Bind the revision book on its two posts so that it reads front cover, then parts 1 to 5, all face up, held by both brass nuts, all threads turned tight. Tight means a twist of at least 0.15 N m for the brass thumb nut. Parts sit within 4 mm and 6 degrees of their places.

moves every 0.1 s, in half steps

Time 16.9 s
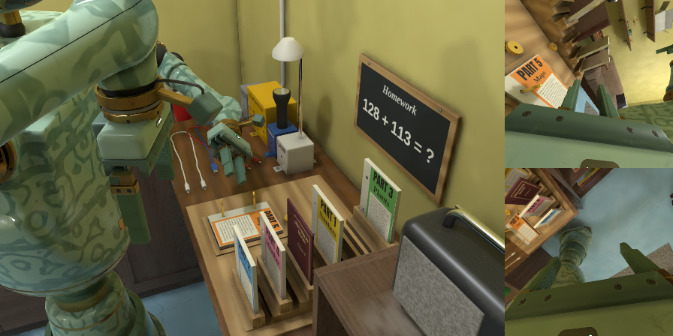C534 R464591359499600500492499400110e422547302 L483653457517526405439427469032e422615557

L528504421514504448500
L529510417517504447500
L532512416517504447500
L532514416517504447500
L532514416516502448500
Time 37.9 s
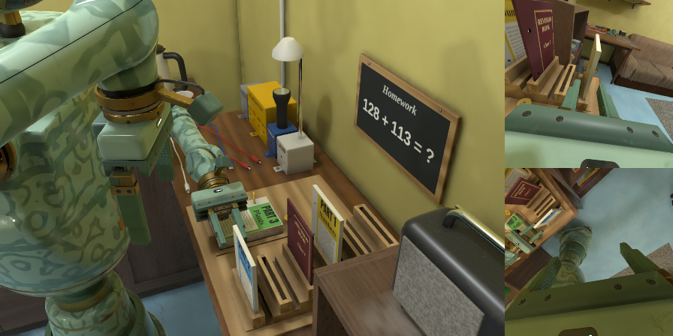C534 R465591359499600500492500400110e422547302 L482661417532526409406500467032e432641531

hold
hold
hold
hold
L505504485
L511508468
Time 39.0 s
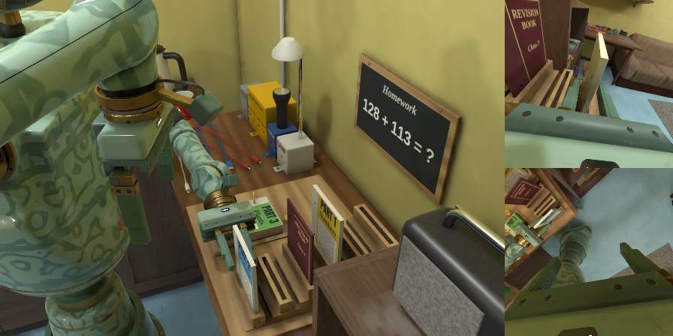C534 R464591359499600500492499400110e422547302 L486664404532526409406500467032e435647519

L502502494
hold
hold
L500498500499500497468
hold
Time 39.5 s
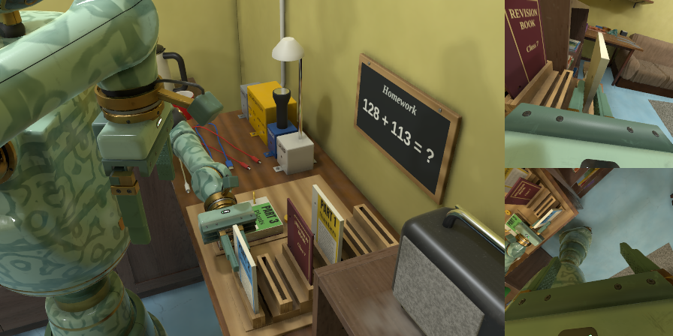C534 R464591359499600500492500400110e422547302 L487664404532525409406501467007e435647518

L499500502500500500500
hold
L500496500
L498474499
L497452501
L497448501e508496503
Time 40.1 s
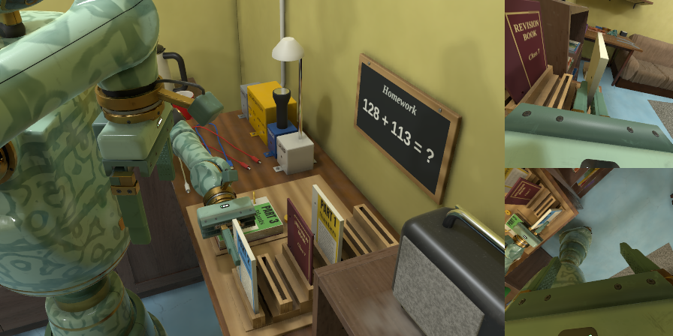C534 R465591359499600500492500400110e422547302 L486659404532526409406501467008e435648518

L498454499e509494503
L500472500e506496500
Le502500501
hold
hold
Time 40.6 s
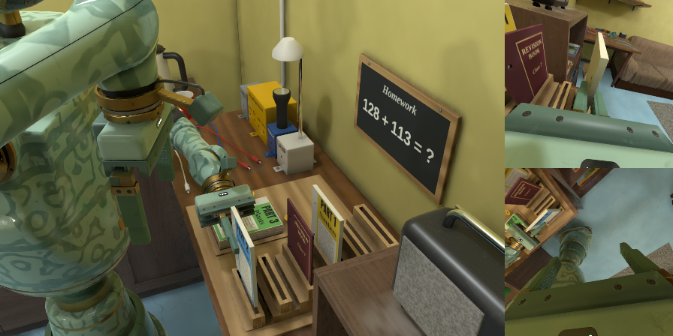C534 R464591359499600500492500400110e422547302 L486653404533525409406500466008e436647518

L489492524
L479488552
L469482576
L464480589
L464478595497502501500
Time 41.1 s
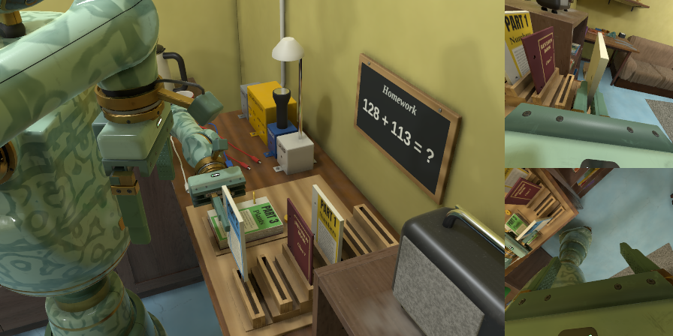C534 R464591359499600500492500400110e422547302 L481650419533525409406500466008e430641534

L467480592496502505500
L478490569494500517500
L491498543491500526500e519430547
L497502531487500531500e542422538
L504506529489500530500e527444526
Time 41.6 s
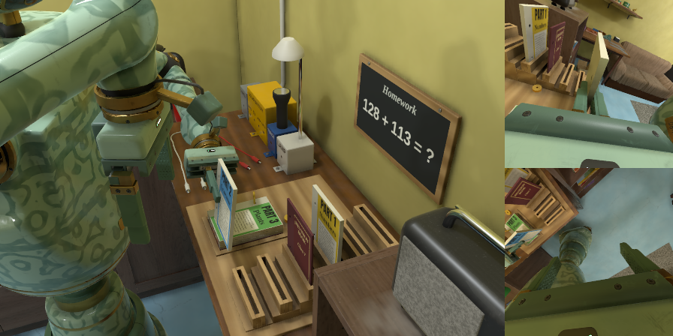C534 R464591359499600500492500400110e422547302 L476648436527524407407482468008e432620552

L506506524491498526500e497484509
L503502516489500524500
L502502513489500524500
L503504516490500528500
L506506525486500540500
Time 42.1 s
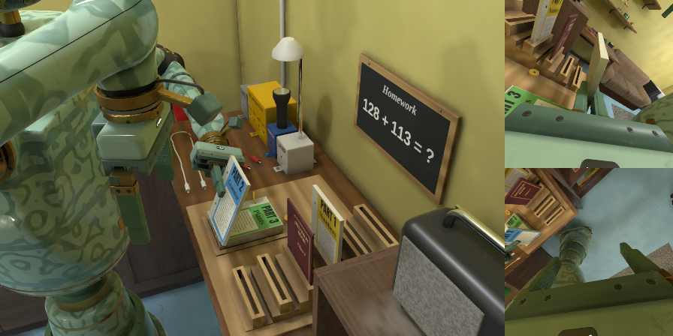C534 R464591359499600500492500400110e422547302 L478650441522523405415457470008e428620553

L506508532481500548500
L507508534479500552500
L509508533479500552500
L509508533481500553500
L509510535482500551500
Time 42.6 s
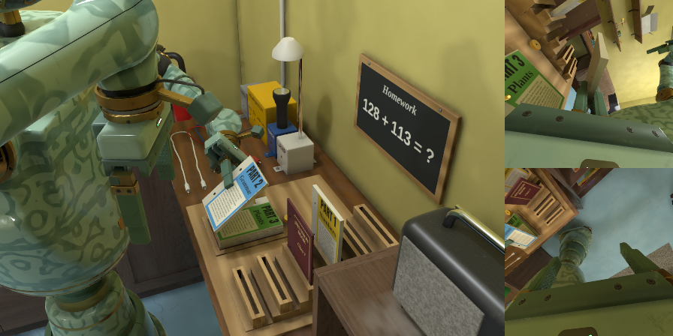C534 R465591359499600500492500400110e422547302 L480652451512515402447418481008e425622553

L509510535482500551500
L508516531482500551500
L508530524483500549500
L509544518483500543500
L507548511486498533500
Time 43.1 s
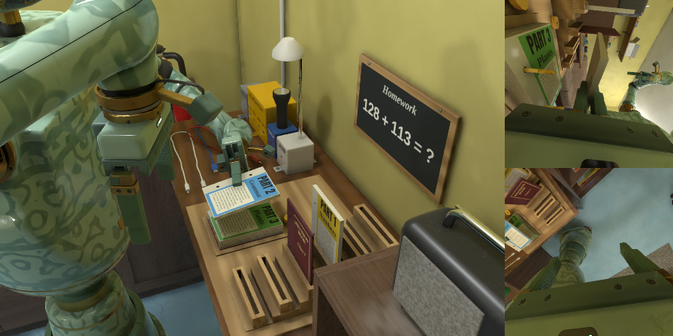C534 R464591359499600500492500400110e422547302 L482658458508505400486401494008e425625550

L505542504492498523500
L500522500
L500506500
L500500500500500500500
hold
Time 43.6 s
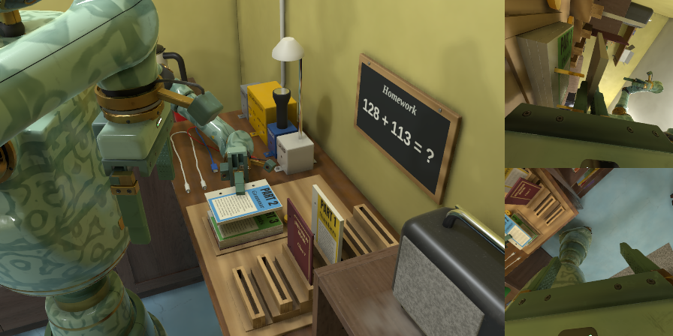C534 R464591359499600500492500400110e422547302 L483665459508501400500400499008e426629547

hold
L498508499
L498516499
L499518502
L499514502
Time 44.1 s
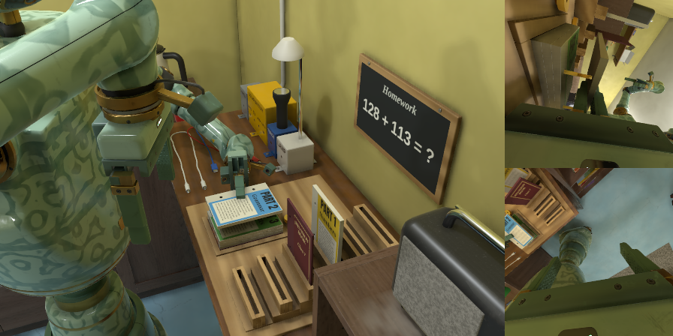C534 R465591359499600500492499400110e422547302 L483669459508501400500400499008e426630546

L500508500
hold
hold
hold
L498502499506500502500
L498506499511500504500
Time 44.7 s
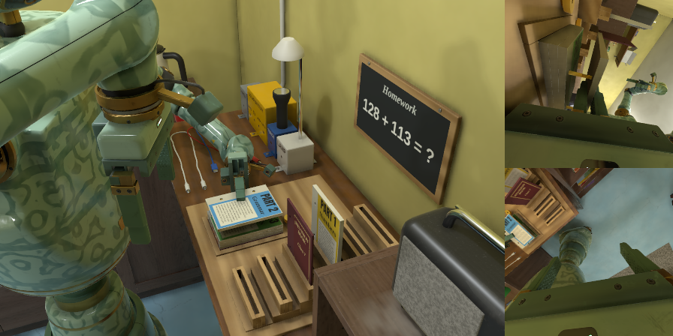C534 R465591359499600500492499400110e422547302 L483670459508503400501400497008e426630546

L500508500511500504500
L500508500511500504500
L500508500511500504500
L498508499511500504514
hold
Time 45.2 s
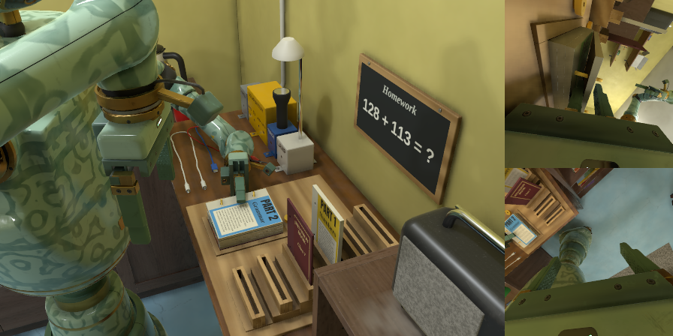C534 R464591359499600500492499400110e422547302 L483672459508515401505401485022e427627548

L500500500
hold
L499500504
L489498524
L481498546
L475498565
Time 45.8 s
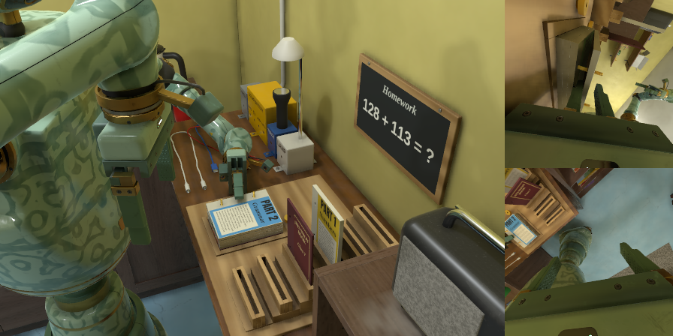C534 R465591359499600500492500400110e422547302 L481672464508515401505401485022e425625551

L475494570501500498510
L490464541505502480500
L509434505512504462500
L523424483516506450500
L528432474515506446500
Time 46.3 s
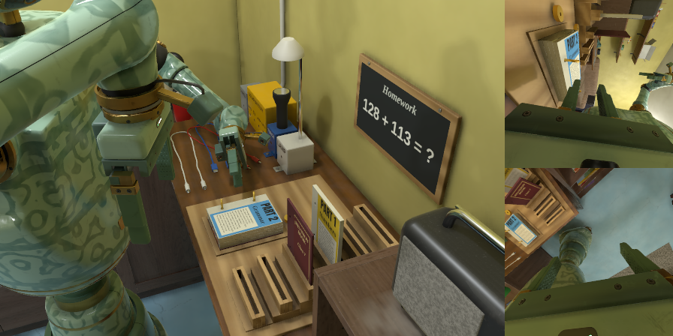C534 R464591359499600500492500400110e422547302 L481661471510520403480404478032e422614558

L535444466515504446500
L544456458515504446500
L552472449515504446500
L559486440516504448500
L564494434516504448500
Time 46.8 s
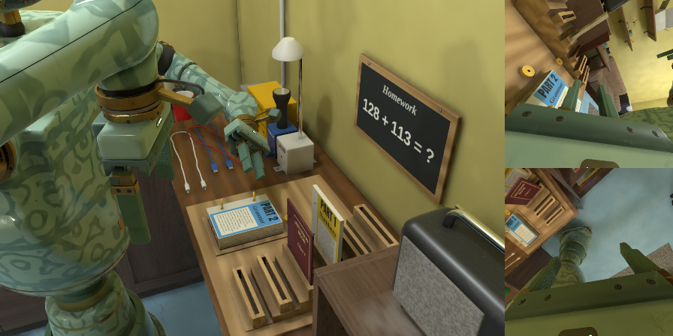C534 R464591359499600499492499400110e422547302 L494651459517526405435430469032e430617554

L567498430515504446500
L567500430515502446500
L566500432517502447500
L566500432517504447500
L563500435516504450500e555518445
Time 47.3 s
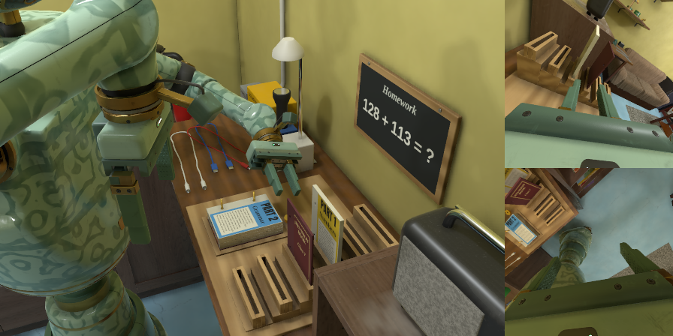C534 R464591359499600499492499400110e422547302 L512650439527527408409476466032e445626539

L551500446513502458500e544512454
L537502462508500471500e529508466
L518502479503500484500
L506500494502500494500
hold
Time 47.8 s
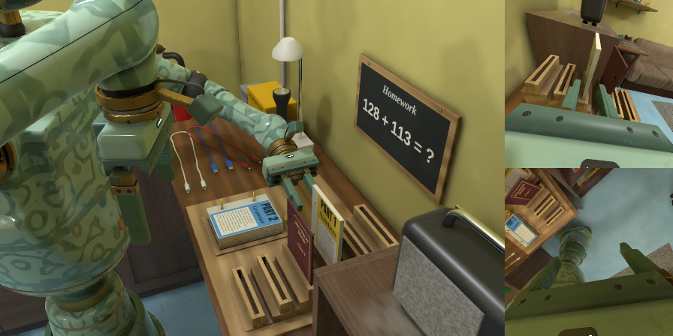C534 R464591359499600500492499400110e422547302 L520650430532526409406500467032e452628531

hold
hold
L504506482
L512510466
L513508462
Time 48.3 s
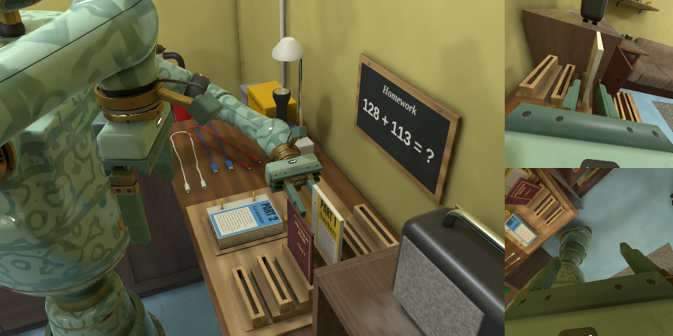C534 R464591359499600500492499400110e422547302 L522651425532526409406500467032e454629528

L511508468
L507504481
hold
L500500500
hold
L500500500500500500468
